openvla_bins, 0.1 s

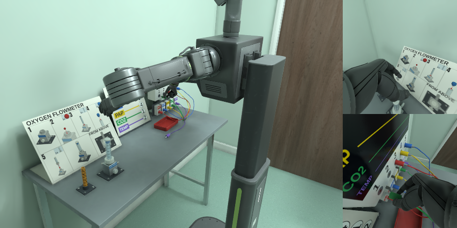R -42 -115 1685, -64 70 31, 52 9 85, 4, tips 13 28 104, 13 52 105, 6 38 53, -9 36 47, -18 35 43. L -274 -14 1087, -31 47 83, 88 -18 43, 21, tips 13 -16 104, 13 -63 106, 5 -36 62, -8 -34 55, -18 -33 50. Base. Camera 736, 1 -92 -40

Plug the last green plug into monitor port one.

127 127 129 128 129 129 0 128 128 128 128 128 128 128 128 128 128 128 128 128 128 128 128 128 128 128 128 128 67 128 128 128 128 128 128 128 128 128 128 128 128 128 128 128 128 128 128
